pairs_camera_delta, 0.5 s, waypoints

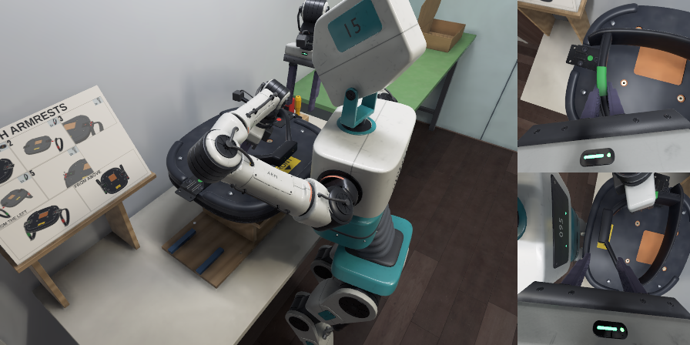R 126 -209 1088, -10 85 51, -83 -35 43, 64. L -66 -38 1083, -42 62 67, 24 -63 74, 16. Base. Camera 1057, -3 -75 -66

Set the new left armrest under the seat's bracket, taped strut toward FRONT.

R: position x=+0 y=+1 z=-2 rotation rx=+0.1 ry=-0.1 rz=+0.1 | L: position x=+1 y=-1 z=-2 rotation rx=+1.0 ry=+0.2 rz=-0.1 grip=-16 | base forward=-32 left=-3 turn_left=+10.5
